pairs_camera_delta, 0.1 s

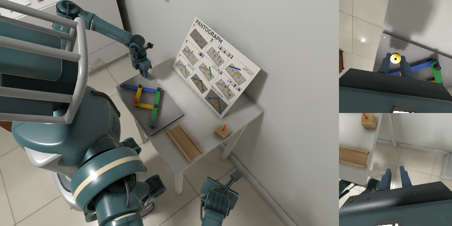R 190 264 779, 29 6 96, 86 42 -29, 24. L -137 -209 1131, 4 49 87, 67 63 -39, 26. Base. Camera 928, -4 -50 -87

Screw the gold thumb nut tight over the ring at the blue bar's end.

R: position x=+0 y=+0 z=+0 rotation rx=+0.1 ry=+0.0 rz=-0.1 | L: position x=-32 y=+16 z=-16 rotation rx=-0.7 ry=-9.7 rz=-16.4 grip=-3 | base forward=+0 left=+0 turn_left=+0.0
